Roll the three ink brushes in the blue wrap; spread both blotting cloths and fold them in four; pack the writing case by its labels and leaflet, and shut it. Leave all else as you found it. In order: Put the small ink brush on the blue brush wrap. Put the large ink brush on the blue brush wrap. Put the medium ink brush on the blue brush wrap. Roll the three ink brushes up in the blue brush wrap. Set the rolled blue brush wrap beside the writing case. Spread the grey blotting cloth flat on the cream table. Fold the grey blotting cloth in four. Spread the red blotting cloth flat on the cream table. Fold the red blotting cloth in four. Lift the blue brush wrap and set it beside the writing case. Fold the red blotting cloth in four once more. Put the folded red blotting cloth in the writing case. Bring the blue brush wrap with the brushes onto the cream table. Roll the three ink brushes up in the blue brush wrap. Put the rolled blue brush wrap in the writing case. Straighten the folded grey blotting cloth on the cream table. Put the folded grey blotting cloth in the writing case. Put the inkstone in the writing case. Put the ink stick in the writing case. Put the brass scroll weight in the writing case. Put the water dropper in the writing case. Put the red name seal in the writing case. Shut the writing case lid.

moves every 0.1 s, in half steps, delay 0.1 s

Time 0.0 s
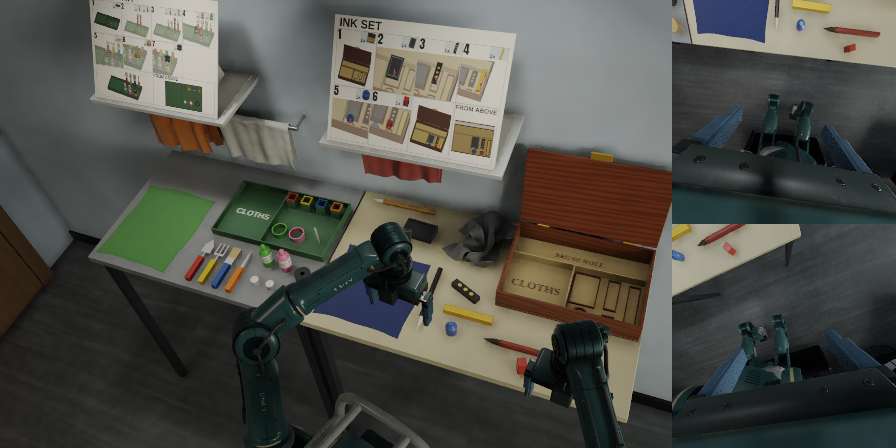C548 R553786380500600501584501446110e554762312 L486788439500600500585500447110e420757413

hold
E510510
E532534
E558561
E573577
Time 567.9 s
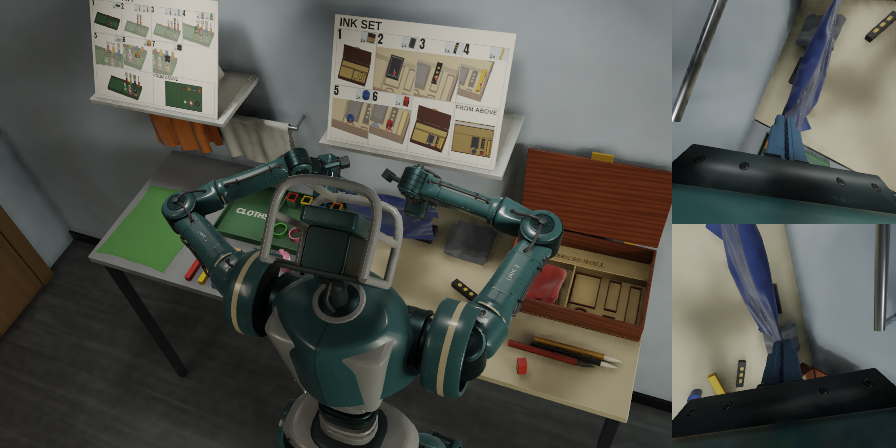C548 R508824542514587547539452578002e561779471 L461823563551581530481544412002e362783520

R495526519 L495526519502498499500
R497520514502500499500 L497518514
R498510507 L498510507502500499500
L499504503
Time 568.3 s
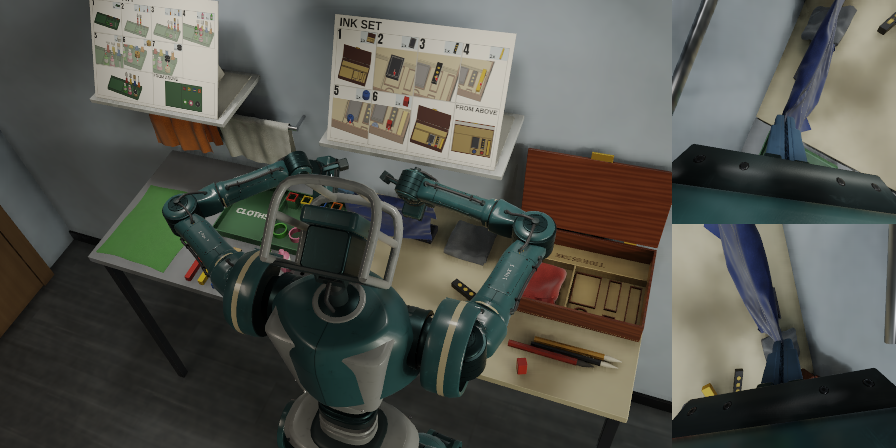C548 R507828545515587548539451578002e559781473 L460828566551580531481545413002e362784520

R500500500
hold
hold
hold
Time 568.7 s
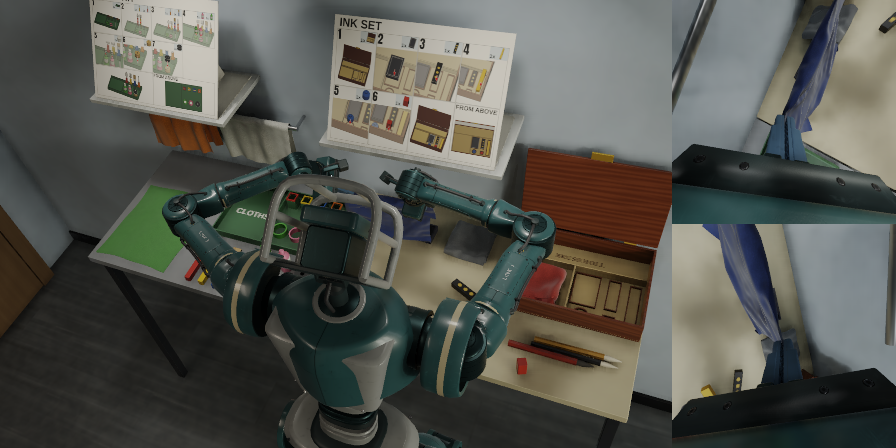C548 R507828545515587548539450578002e559781473 L460828566551580531482546413002e362784520

hold
hold
hold
hold
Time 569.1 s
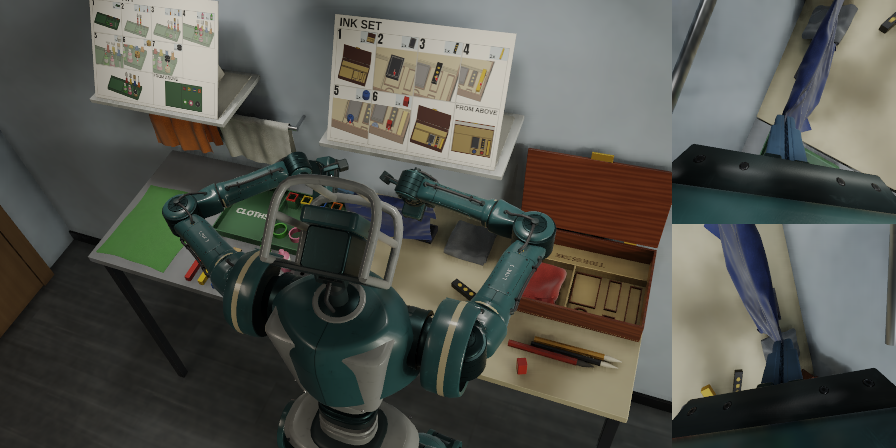C548 R507828545515587548539450578002e559781473 L460828566551580531482546413002e362784520

hold
hold
hold
hold
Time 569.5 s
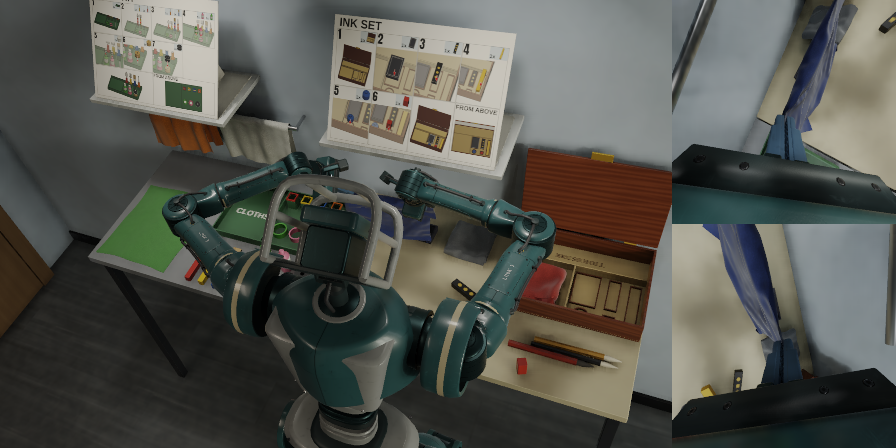C548 R507828545515587548539450578002e559781473 L460828566551580531482546413002e362784520

hold
R499510498e500498500 L499510498
R499520496 L499520496
R499526496 L498528494498500501500
R498530494 L498530494
R497532493498500501500 L497530493
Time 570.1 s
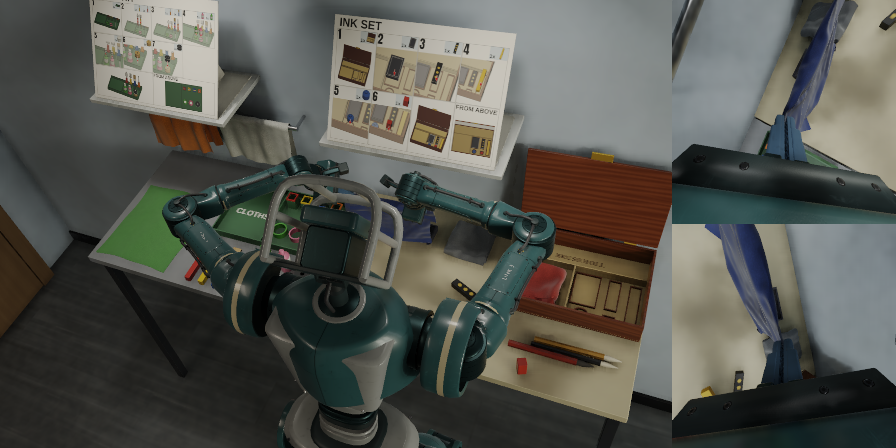C548 R507832544515587548539450578002e559783472 L460832565551580531481545413002e362786520

R494528491496500501500 L496528491498502501500
R492524486494500502500 L495524487496502501500
R490522480493500503500 L491522482493502503500
R489518472490498506500 L488518475491504504500
